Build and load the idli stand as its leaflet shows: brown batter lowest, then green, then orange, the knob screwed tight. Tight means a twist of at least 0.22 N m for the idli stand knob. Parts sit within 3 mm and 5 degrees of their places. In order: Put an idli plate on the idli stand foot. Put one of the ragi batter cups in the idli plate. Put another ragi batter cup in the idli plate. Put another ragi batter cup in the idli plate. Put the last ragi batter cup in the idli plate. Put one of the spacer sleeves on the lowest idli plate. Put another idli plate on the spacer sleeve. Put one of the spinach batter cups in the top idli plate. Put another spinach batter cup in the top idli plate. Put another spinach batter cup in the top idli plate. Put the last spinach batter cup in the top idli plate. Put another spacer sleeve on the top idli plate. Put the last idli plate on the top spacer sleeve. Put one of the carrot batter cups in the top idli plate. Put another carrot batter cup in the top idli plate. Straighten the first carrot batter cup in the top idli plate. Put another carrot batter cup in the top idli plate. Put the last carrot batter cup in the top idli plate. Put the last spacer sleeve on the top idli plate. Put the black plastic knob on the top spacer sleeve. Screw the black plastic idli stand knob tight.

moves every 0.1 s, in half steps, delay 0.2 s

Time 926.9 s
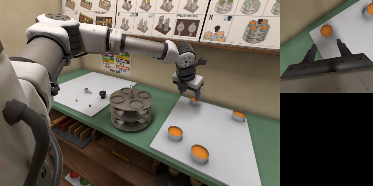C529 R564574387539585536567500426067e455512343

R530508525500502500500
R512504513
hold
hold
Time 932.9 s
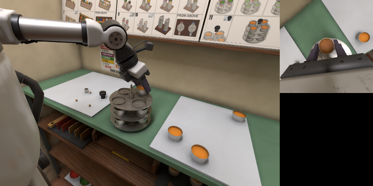C529 R505559369539585535567500425049e402506308

R492500507500486500500
R495500504500490500500
R497500503500492500500
hold
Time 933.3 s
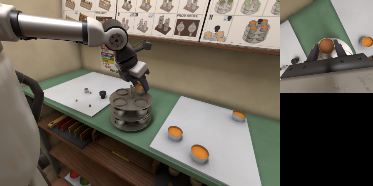C529 R504559370536585539574500433049e402504308

R500502500
R500504500
hold
hold
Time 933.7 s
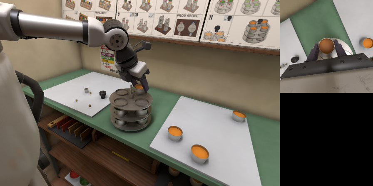C529 R503559371535585540576500435049e402503308

hold
R500502500500500500510
R500502500500500500509
hold
hold
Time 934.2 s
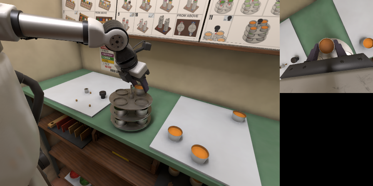C529 R503560371535585540576500434049e402503308

hold
hold
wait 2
R502480499
R505460496500498500500
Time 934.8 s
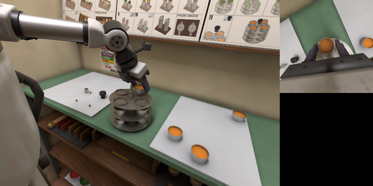C529 R503560371535585540576500434058e402503308

R517464482500492500500
R531480466500484500508e519484516
R551500449500476500500e532506541
R561514438500470500500e551498555
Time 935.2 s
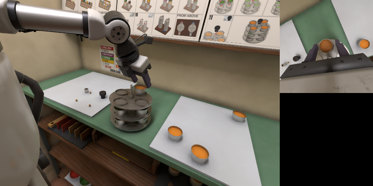C529 R506553368533585541578500438058e405499309

R563526433500468500500e568498565
R560532430500468500500e581506573
R558540431500468500500e594500572
R555548434500468500500
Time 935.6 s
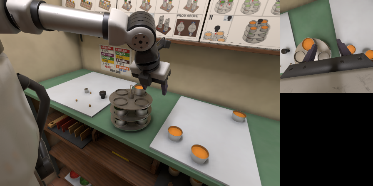C529 R517556356524585547589500454066e414499319

R550554437500470500500
R543556441500474500500
R529550460498482501500
R514540481498490501500
